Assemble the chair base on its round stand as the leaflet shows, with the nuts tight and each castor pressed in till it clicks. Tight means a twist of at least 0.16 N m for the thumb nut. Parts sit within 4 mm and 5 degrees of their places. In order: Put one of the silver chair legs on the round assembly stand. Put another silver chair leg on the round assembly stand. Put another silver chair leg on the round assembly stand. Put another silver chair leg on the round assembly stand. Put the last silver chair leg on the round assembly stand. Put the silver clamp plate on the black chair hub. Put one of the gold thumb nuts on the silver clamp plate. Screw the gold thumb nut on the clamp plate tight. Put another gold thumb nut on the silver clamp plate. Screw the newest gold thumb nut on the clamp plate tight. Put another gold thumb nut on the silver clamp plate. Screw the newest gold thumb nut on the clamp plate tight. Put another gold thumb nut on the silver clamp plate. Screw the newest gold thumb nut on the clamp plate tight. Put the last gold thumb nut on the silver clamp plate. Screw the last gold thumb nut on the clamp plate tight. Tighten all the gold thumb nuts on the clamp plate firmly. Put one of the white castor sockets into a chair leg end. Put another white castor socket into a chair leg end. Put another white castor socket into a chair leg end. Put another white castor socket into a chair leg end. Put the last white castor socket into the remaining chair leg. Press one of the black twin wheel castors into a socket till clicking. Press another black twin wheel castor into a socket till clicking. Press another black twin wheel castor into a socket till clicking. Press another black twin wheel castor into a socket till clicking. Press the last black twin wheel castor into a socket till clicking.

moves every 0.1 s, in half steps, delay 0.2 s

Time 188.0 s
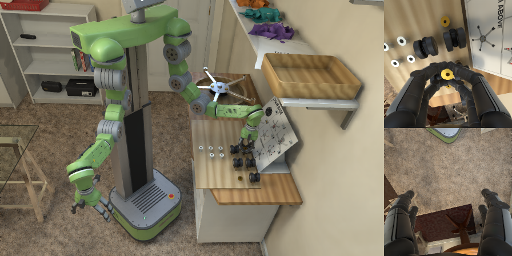C540 R414746403500600500598500479126t518426647i518574647m482574647r482426647e421702478 L596762526500600499600500492000t518505647i518493647m482493646r482506646e527716560

L524498619503408500500
L518500619503410500500
L516498619501410499500
L510498619500410500500
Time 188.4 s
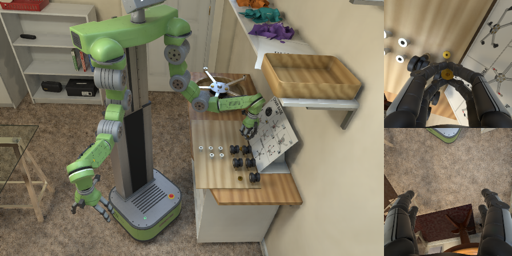C540 R414746404500600500598500479126t518426647i518574647m482574647r482426647e421702478 L601762552500600499582501558000t518505647i518493647m482493646r482506646e528717568

L504496619501410501500
L500498617501410501500
L496498619501410501500
L493498619501410501500
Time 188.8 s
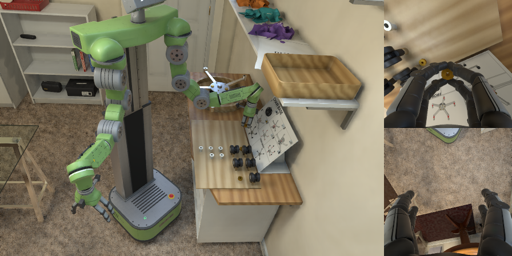C540 R414746404500600500598500479126t518426647i518574647m482574647r482426647e421702478 L603761578500600499526501596000t518505647i518493647m482493646r482506646e529718577

L487498619503408500500
L482498619503410500500
L477496618500410500500
L472496618500410500500
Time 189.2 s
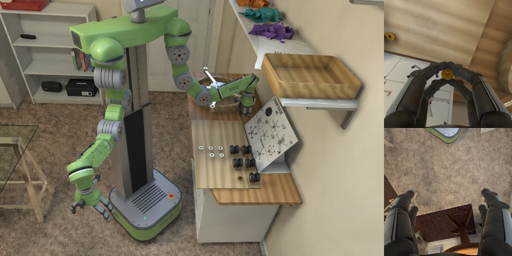C540 R415746404500600500598500479126t518426647i518574647m482574647r482426647e421702478 L602761604500600499458501591000t518505647i518493647m482493646r482506646e529718586

L467498616501412501500
L465498616501414501500
L460498615503416500500
L455496612503416500500
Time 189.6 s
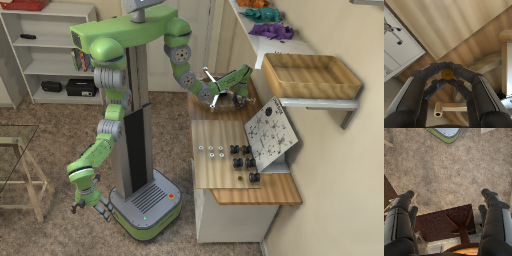C540 R415746404500600500598500479126t518426647i518574647m482574647r482426647e421702478 L595761630500600499411501545000t518505647i518493647m482493646r482506646e530717597

L452496609501416501500
L448496608500418500500
L442498605501420499500
L436498603501420501500
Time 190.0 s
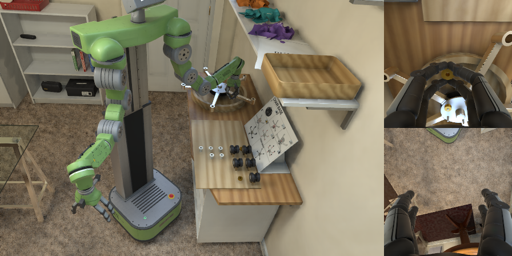C540 R415746404500600500598500479126t518426647i518574647m482574647r482426647e421702478 L586761655500600499402500482000t518505647i518493647m482493646r482506646e528714608

L435498598501424501500
L439500591503428500500
L444506583503436500500
L458514560501452501500
